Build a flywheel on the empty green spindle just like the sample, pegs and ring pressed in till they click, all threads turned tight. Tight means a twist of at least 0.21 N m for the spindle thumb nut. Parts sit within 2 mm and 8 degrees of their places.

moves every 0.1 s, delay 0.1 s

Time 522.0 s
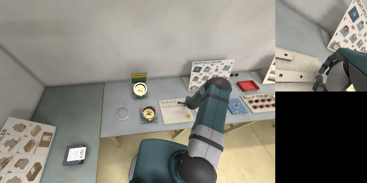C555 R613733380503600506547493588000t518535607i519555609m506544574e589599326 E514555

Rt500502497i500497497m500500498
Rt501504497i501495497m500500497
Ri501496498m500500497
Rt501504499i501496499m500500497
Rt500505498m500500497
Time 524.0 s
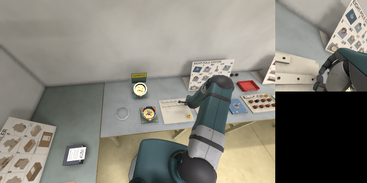C555 R612727379503600506547493588000t518536606i519554608m507545563e587593324 E514555

R470476486500496500500t501502499i501497498m500500501
R457486479499494501500t500502499m500500502
R450491477499493501500i500498499m500500503
R448492476499492501500t500501499m500499503
R448493475499492501500m500499503
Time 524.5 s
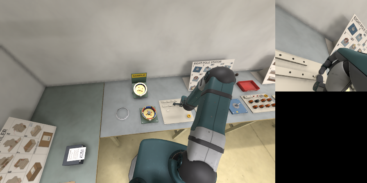C555 R591719369502600506537494593000t518536606i519554608m507544565e578581324 E514555

R448494476499491501500
R448495477499490501500i500499499m500500502
R447495477499490501500m500500502
R447495476499489502500
R447495476499489501500
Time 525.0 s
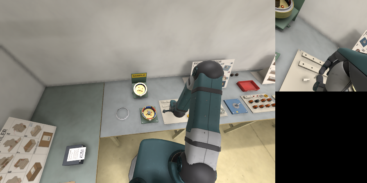C555 R565716356500600505520495598000t518535606i519554608m507544569e563576326 E514555

R447496476499488501500m500500501
R446497476499487501500
R447498477499486501500
R450501478499486501500
R464509484500490501500
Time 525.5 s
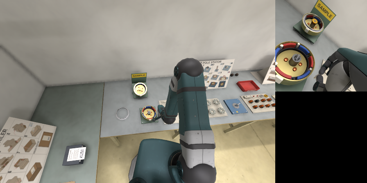C555 R539714343498600503496497600000t518535606i519554608m507543569e544575327 E514555

R481515492500495501500
R492513497
hold
R498501499
hold
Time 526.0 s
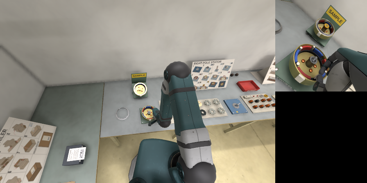C555 R534719341496600503492497600000t518535606i519554608m507543569e539581329 E514555

hold
hold
R499501501496500500500
R499502502492500499500
R500504502492500499500
R500505501495500500500
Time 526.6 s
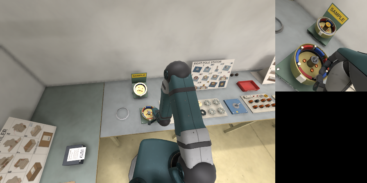C555 R533719341497600496492504600000t518535606i519554608m507543569e539579328 E514555

R500506500
R500505500499500500500
R500503500
hold
hold
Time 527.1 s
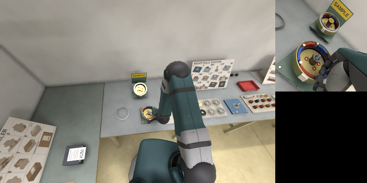C555 R533722341497600492492507599000t518535606i519554608m507543569e539580329 E514555

R501500500
hold
R501500501
R501501501
hold
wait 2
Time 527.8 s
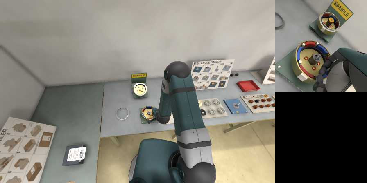C555 R534722341498600492492507599000t518535606i519554608m507543569e539580329 E514555

hold
R500501500
hold
R500501500
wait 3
R500501499t500503499i500497499
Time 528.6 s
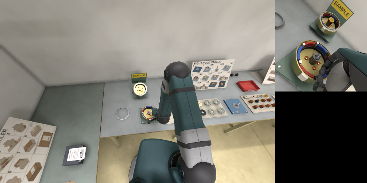C555 R533723341498600492492507599000t518535606i519554608m507543569e539581329 E514555

R500502499t501506498i501495498m500500498
R500503499m500500497
R500503499
R500503499i501494497m500500497
R500503499m500500497
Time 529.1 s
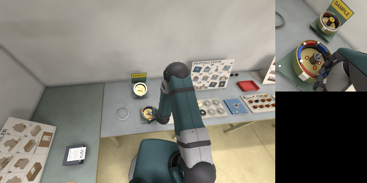C555 R533723341497600492492507599000t518536606i519554608m507544566e539582330 E514555

hold
hold
Rm500501499
hold
hold
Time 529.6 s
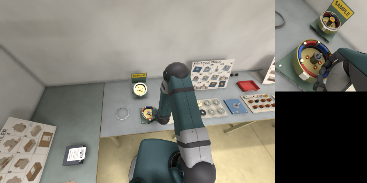C555 R533724341497600492492507599000t518536606i519554608m507544563e539582330 E514555

hold
hold
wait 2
R501500500t500504498i501496498
Rt500501499i500499499
Rt500499500i500501500
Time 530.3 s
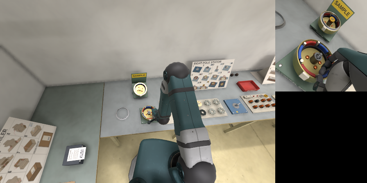C555 R534723341498600492492507599000t518536606i519554608m507545563e539582330 E514555

R500500500t500496501i499503500
Rt500494501i499505500
hold
hold
Rt500498500i500501500
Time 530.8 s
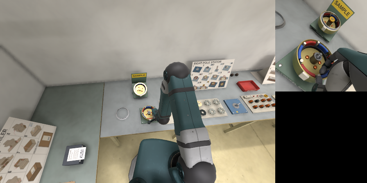C555 R533724341497600492492507599006t518530607i518559608m507545563e539582330 E514555

Rt500500499i500503500m500500502
Rt500502499m500499503
R500499500m500500506
R500494500t500502500m500500506
R500489500m499500506
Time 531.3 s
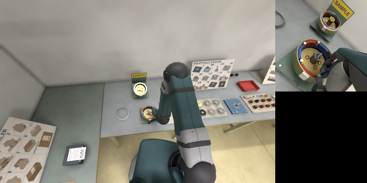C555 R533723341497600492492507599006t518532606i518562608m507544568e539581329 E514555

R500490499m499499505
hold
Rm500500502
hold
hold
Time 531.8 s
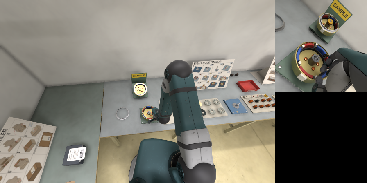C555 R533720341497600492492507599005t518532606i518562608m506543574e539578328 E514555

R510490506502497497500t500499500i500501500
R521482512505494492500
R533487519508490488500
R541500523509488483500t500499500
R545510526509486481500
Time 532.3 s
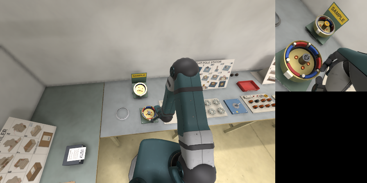C555 R544715347511599501482501598007t518531606i518563608m506543574e548575328 E514555

R546516527508486479500
R545521525508487479500
R541525522507488480500
R531528516505491484500
R520527511504493488500
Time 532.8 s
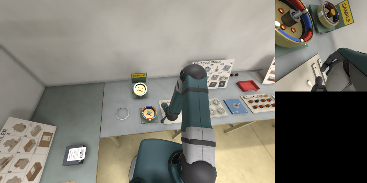C555 R567725361543588520459499591007t518531606i518563608m506543574e561591333 E514555

R510523505503495493500
R503518501502497496500
R500510499
R500504499
hold
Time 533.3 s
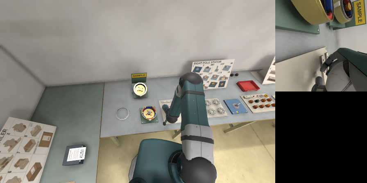C555 R571734363550583526454500589007t518531606i518563608m506543574e562601335 E514555

hold
hold
R500502501
R500505501499499500500
R501506501
R501504501499499499500
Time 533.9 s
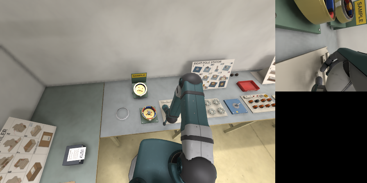C555 R571736363550583525453501588007t518531606i518563608m506543574e562602335 E514555

R501502500
R500501500
R500501500
Rt500505500i500495500
hold
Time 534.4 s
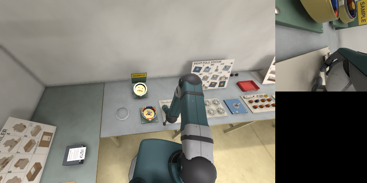C555 R571737363550583525453502588007t518531606i518563608m506543574e562603335 E514555

Ri500495500
Ri501495500
Rt500501500i501495500
Rt500501500i501495500
Rt500502500i500499500
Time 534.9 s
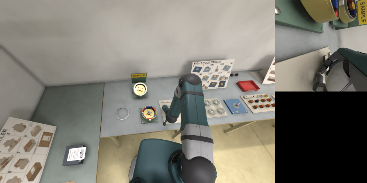C555 R571737363550583525453502588000t518536606i519555608m506543574e562603335 E514555

Rt500499499i500499499m500500499
hold
Rm500500498
Rt500501500
Ri500499500
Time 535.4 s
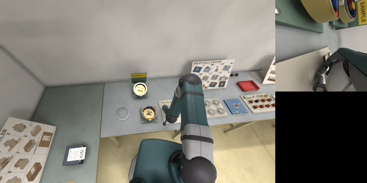C555 R571737363550583525453502588000t518535606i519554608m506544573e562603335 E514555

R500501500m500500499
hold
hold
R500499500
R500496500
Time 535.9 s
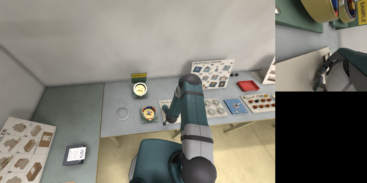C555 R571737363550583525453502588000t518535606i519554608m506544572e562603335 E514555

R500495500i500498499
R500495500
R501496500
hold
R500500500
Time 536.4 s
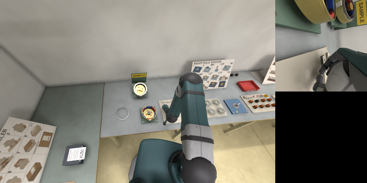C555 R571735363550583525453502588000t518535606i519554608m506544571e562601335 E514555

hold
R500499500
R500492500500502502500
R500484501501503503500
R500484502503507507500
R499489503504510510500
R499494504504512512500
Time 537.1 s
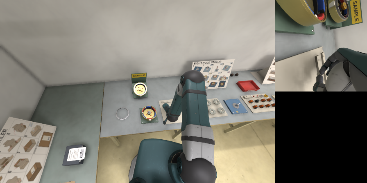C555 R571730364546586524460496591000t518535606i519554608m506544571e563595334 E514555

R499496504505512513500
R499497504505513513500
R499497504505512513500
R499498504505512513500
R499499503505512514500
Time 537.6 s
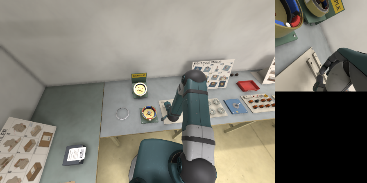C555 R569728366530593523483481597000t518535606i519554608m506544571e564595333 E514555

R499499503505512514500
R499499503506511513500
R499499503506511513500
R499499503505511514500
R499499503505511514500
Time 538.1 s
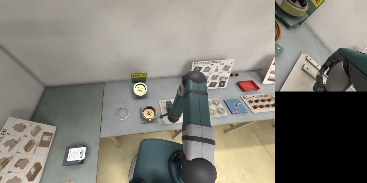C555 R568727368511595528510471595000t518535606i519554608m506544571e565598334 E514555

R499499503506511514500
R499500503506511514500
R499500503505511515500
R499500503506511515500i500499500
R500500503506510514500
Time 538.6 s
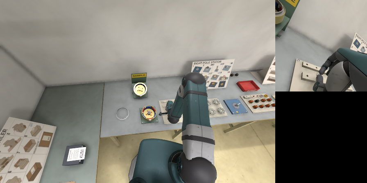C555 R567727370492593537537468587000t518535606i519554608m506543571e565601334 E514555

R500500503506510514500
R499500503506510515500t500502499
R499500502506510515500
R499500502505509515500
R499500503506509515500
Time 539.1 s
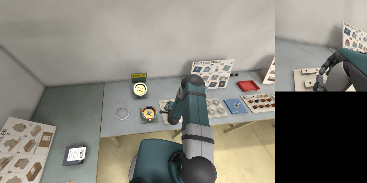C555 R565727371476584549560473575000t517536606i519554608m506543571e566605335 E514555

R499500503506509515500
R498501502506509515500
R498501502506508515500
R498502503506508516500
R499503503506508516500
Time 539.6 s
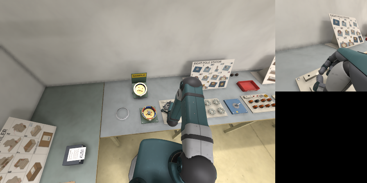C555 R564727374463569562577485562000t517536606i519554608m506543571e565610335 E514555

R499505502505507514500
R499506502504506512500
R499509501503504508500
R500512500
R500509500
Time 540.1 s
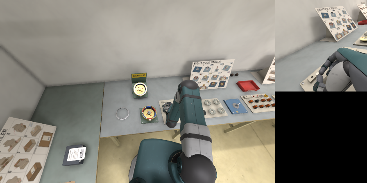C555 R563730375457555571585498553000t517536606i519554608m506543571e565617335 E514555

hold
hold
hold
R500501500502501502500
R500502500505502504500
R500502499506502504500
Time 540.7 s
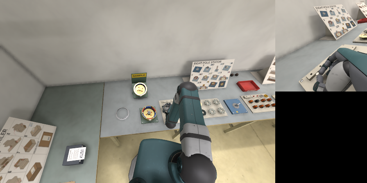C555 R563731375457553573585498552000t517536606i519554608m506543571e565620335 E514555

R500501499505502503500
R501500500503501502500
hold
hold
hold
